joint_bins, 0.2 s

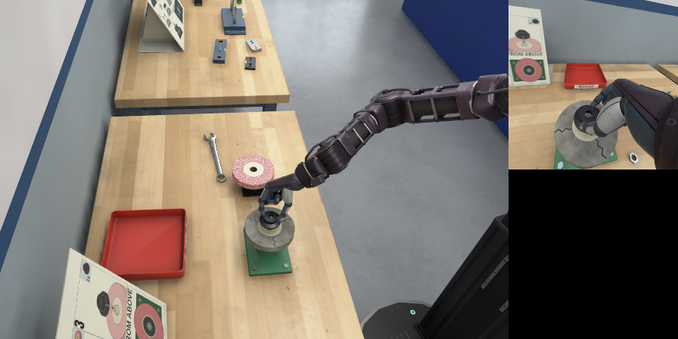R joints 31 51 -41 100 22 -58 97, 574 -257 146, 38 40 -84, 73 -68 0, 19, tips 12 17 105, 12 59 105, 6 38 53, -9 36 48, -18 35 43. Torso joints 827. Base. Camera 864 322 940, -27 -65 -71, -94 33 5

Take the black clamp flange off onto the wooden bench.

132 133 131 138 135 118 126 10 129 130 127 129 126 127 128 128 128 128 128 127 128 128 128 128 128 128 128
